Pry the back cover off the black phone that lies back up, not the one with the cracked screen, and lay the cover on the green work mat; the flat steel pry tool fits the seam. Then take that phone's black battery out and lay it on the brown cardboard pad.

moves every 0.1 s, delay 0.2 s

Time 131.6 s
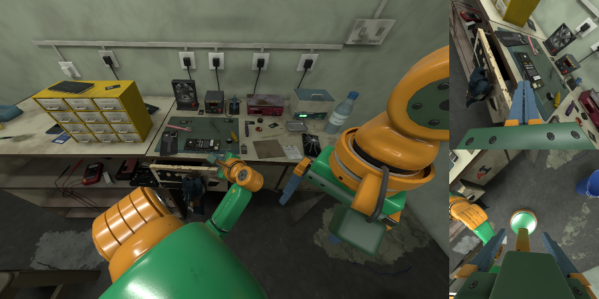C547 R538570275500600500569500428080e567519234 L490608346454548574537434566001e487604269

L499502501505494488500
L499502501505495489500e496501501
L499502501505495489500e493502505
L499502501505494489500
L499502502505494488500
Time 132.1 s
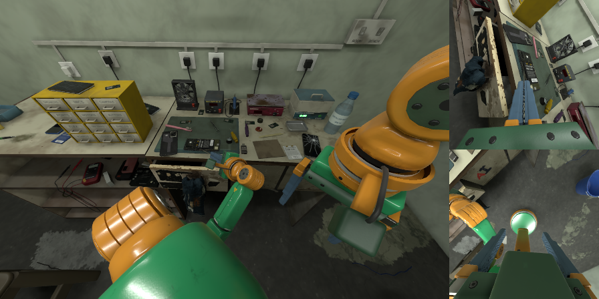C547 R538570275500600500569500428080e567519234 L490608347454548575517422561001e486604270

L499502502505494489500
L499502501504495490500
L499502501503496492500
L499503501501498495500
hold
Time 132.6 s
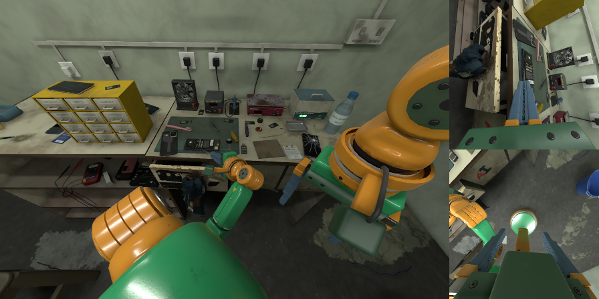C547 R538570275500600500569500428080e567519234 L490608347454548575496415552001e487604269

hold
L499504501501501498500
L499505502504502498500
L499506503507502497500
L499507503510503497500
